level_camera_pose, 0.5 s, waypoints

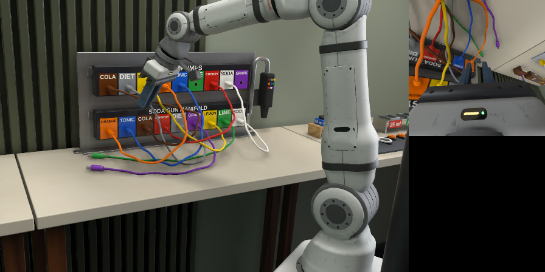R -143 238 1106, -44 87 22, -42 2 -91, 24. Base. Camera 421, 1 28 96, 100 -5 0
R464559526456587522458502409024 B500500500

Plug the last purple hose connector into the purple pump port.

R435590516451587508485501401024
